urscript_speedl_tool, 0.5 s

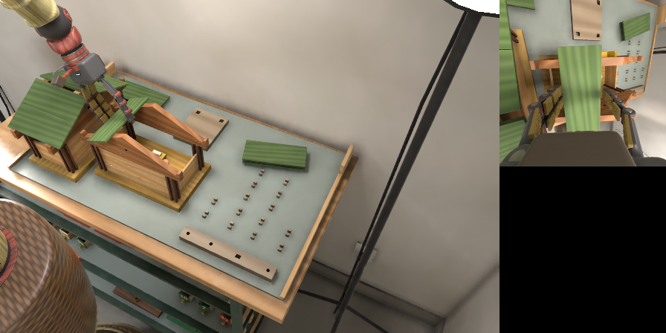R -358 818 850, 38 91 -20, 81 -42 -41, 85. Base. Camera 1025, 0 77 63, 100 0 0

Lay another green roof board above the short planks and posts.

speedl(in_tool([0.002, 0.001, -0.019, 0.00, 0.00, 0.00]), a=5)
rq_move(73)
set_base([0.000, 0.000, 0.000])
